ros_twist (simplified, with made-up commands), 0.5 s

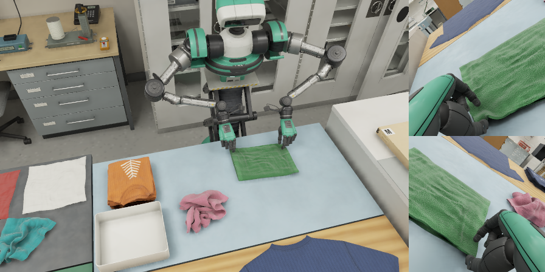R 405 -87 828, 10 12 -99, 100 1 10, 14, tips 15 27 124, 15 67 125, 7 43 74, -10 40 66, -22 39 60. L 428 165 827, 10 -11 -99, -100 -2 -10, 14, tips 15 -26 125, 15 -67 125, 6 -43 75, -10 -40 66, -21 -39 59. Base. Camera 1510 -416 2077, -69 12 -71, 17 98 -1

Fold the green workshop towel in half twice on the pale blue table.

right_twist: {linear: {x: -0.005, y: 0.002, z: 0.050}, angular: {x: 0.00, y: 0.01, z: 0.07}}
right_gripper: {position: 0.016}
right_thumb: {thumb_x: 0.000, thumb_y: -0.002, thumb_z: 0.000}
right_index: {index_x: 0.000, index_y: 0.000, index_z: 0.000}
right_middle: {middle_x: 0.000, middle_y: 0.000, middle_z: 0.000}
right_ring: {ring_x: 0.000, ring_y: 0.000, ring_z: 0.000}
right_little: {little_x: 0.000, little_y: 0.000, little_z: 0.000}
left_twist: {linear: {x: -0.009, y: 0.000, z: 0.050}, angular: {x: 0.02, y: 0.02, z: -0.07}}
left_gripper: {position: 0.016}
left_thumb: {thumb_x: 0.000, thumb_y: 0.002, thumb_z: 0.000}
left_index: {index_x: 0.000, index_y: -0.003, index_z: 0.000}
left_middle: {middle_x: 0.000, middle_y: 0.000, middle_z: 0.000}
left_ring: {ring_x: 0.000, ring_y: 0.000, ring_z: 0.000}
left_little: {little_x: 0.000, little_y: 0.000, little_z: 0.000}
cmd_vel: {linear: {x: 0.000, y: 0.000}, angular: {z: 0.000}}
